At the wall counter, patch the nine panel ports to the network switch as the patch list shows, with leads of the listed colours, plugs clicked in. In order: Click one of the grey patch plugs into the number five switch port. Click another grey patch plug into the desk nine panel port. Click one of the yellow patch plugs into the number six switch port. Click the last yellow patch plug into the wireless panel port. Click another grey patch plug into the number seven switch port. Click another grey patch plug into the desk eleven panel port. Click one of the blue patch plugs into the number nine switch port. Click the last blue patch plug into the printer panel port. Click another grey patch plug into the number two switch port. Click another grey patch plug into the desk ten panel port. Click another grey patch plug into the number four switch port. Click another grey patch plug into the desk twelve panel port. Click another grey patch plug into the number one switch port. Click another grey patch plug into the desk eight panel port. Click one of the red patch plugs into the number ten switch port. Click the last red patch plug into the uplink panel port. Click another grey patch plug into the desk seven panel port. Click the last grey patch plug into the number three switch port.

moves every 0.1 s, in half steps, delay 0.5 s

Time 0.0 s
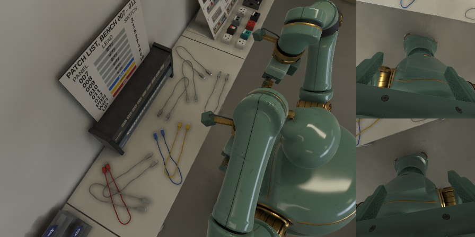C566 R571640342500600499552501586110e616621385 L539636286501600499551500586110e525618226

hold
R501496498 L501496498
R504486498e509484495 L504486498e507486498
R505474497e516470490 L505474497e512472494
R508462496502500501500e517458488 L507462495502500501500e517458491
R504454498e517452485 L505454497e526450490
R501444498e520446478 L506444499502500501500e535442487
R501442498e520444478 L512438494502500504500e535442487
R503446500e516448482 L523436487503500505500e531446483
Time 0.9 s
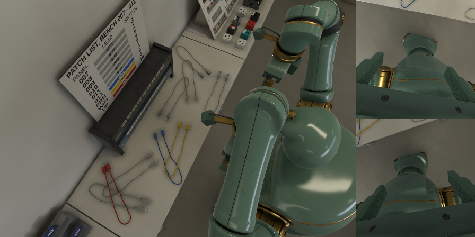C566 R572639341501600499552501586110e617620384 L539635286501600499551500586110e526617226

R500452500e514452488 L524440486502500507500e526448483
R500452500e513450487 L522440484501500506500e526448483
R500452500e513452487 L521442486502500504500e525448484
R500454500e510452490 L521440486502500504500e525448484
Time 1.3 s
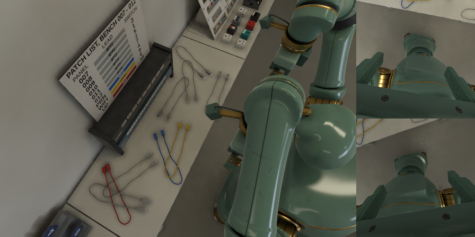C566 R572628341500600499552500586110e621610380 L541624286500600501551499586110e531607224

R500452500e510452487 L523440487502502504500e524448486
R500452500e511452489 L521442489502502504500e524448486
R500454500e517448485 L520442488502500504500e524450486
R504450498500500503500e523444480 L521442486501500506500e521450486
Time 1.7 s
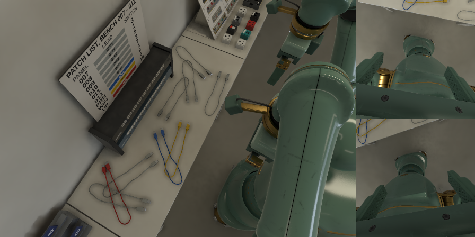C566 R573618341500600499552500586110e624598377 L545612283496600503551500586110e537595220

R505448497e518448486 L521442486e521450486
R501452498499502502500e500460500 L520442488500500503500e520450488
R501456498499502502500e491466508 L516446490500500503500e520450488
R504460498e499464507 L511456493e512454491
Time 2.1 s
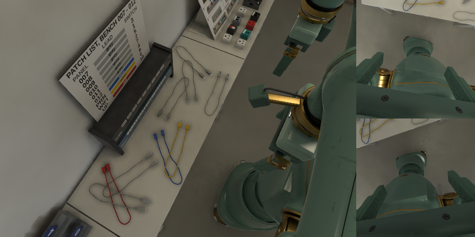C566 R572608341500600499552500586110e626588375 L550600280493600505551499586110e542584217

R508468496502500501500e506468502 L509468495500500503500e505464494
R507480495e504480501 L508480496e501480496
Re503494500
L497498500
